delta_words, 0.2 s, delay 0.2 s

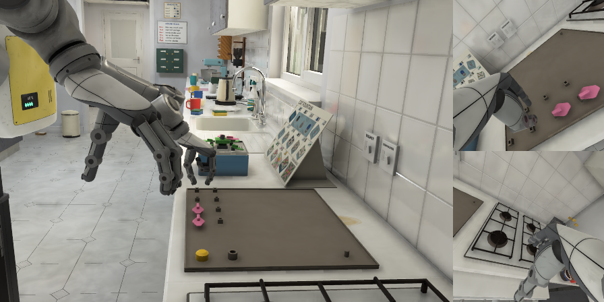R -126 178 527, 0 100 0, 97 0 -25, 104, tips 9 -10 133, 25 112 135, 6 113 135, -11 113 131. L -63 388 1127, 0 100 2, -100 0 -9, 11, tips 15 -31 134, 16 -70 136, 7 -47 80, -11 -43 71. Base. Camera 479, 1 25 97, 100 -3 0

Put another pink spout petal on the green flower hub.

R right 0t500500500i500500500m500500500r500500500 L left 6 down 30 near 40 tipnear 1 close 1t500500500i500500500m500500500r500499499 B500500500
